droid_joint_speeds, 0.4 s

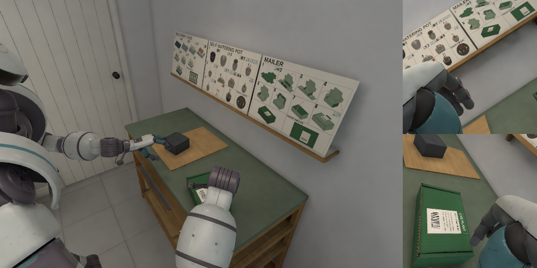R joints 37 44 -15 120 60 -81 -9, 602 -238 171, 0 0 -100, 72 70 0, 36, tips 21 19 153, 21 97 155, 9 54 93. L joints 13 50 -29 139 157 50 -116, 554 178 164, 63 -9 -77, -76 11 -64, 60, tips 21 -18 154, 30 -98 155, 6 -99 154. Torso joints 517. Base. Camera 220 -685 866, 47 69 -55, 83 -56 -1

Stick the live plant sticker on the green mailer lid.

[0.40, -0.32, -0.35, -0.47, 0.13, -0.04, -0.58, 0.80, 0.000, 0.012, 0.000, 0.001, -0.018, 0.000, 0.000, 0.000, 0.000, -0.01, 0.00, 0.00, 0.02, -0.01, 0.01, 0.00, 0.49, 0.000, 0.000, 0.000, 0.000, 0.000, 0.000, 0.000, 0.000, 0.000, -0.001, 0.001, 0.000, 0.001]
